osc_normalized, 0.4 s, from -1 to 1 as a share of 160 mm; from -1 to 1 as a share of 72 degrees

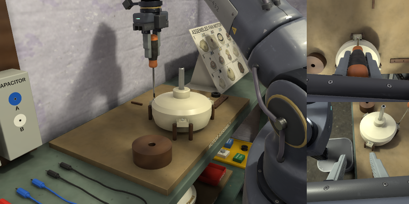R 330 -342 277, 1 70 -71, 100 0 1, 46. L 540 -123 236, 0 0 -100, -11 -99 0, 29. Base. Camera 60 577 405, 53 -77 -37, -83 -56 -3

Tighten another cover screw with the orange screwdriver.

[0.000, 0.000, 0.000, 0.000, 0.000, 0.000, 0.16, -0.005, 0.015, 0.000, 0.004, 0.002, 0.661, 0.99, 0.000, 0.000, 0.000]
